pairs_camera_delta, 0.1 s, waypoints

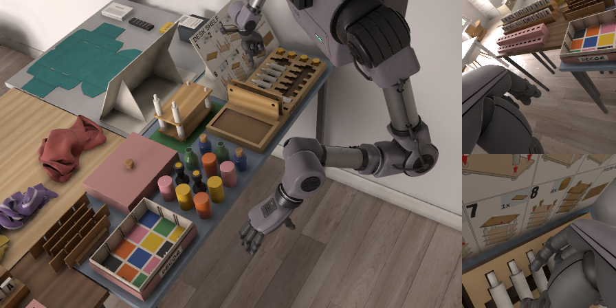R 86 -363 1985, 23 94 26, 21 -31 93, 20, tips 15 22 124, 23 71 126, 5 44 74, -11 40 66, -27 38 60. L 93 194 1232, 18 69 71, 96 -28 3, 96, tips 15 12 123, 26 -105 124, 5 -106 125, -16 -106 122, -40 -102 103. Base. Camera 1377, -9 -66 -75

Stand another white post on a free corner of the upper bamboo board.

R: position x=+51 y=-26 z=+30 rotation rx=+9.6 ry=+12.8 rz=+0.9 grip=+1 thumb thumb_x=+0 thumb_y=+0 thumb_z=+0 index index_x=+0 index_y=+0 index_z=+0 middle middle_x=+0 middle_y=+0 middle_z=-1 ring ring_x=+0 ring_y=+1 ring_z=-1 little little_x=+0 little_y=+0 little_z=+0 | L: position x=+0 y=+0 z=+0 rotation rx=-0.1 ry=-0.6 rz=-0.1 thumb thumb_x=+0 thumb_y=+0 thumb_z=+0 | base forward=+0 left=+0 turn_left=+0.0
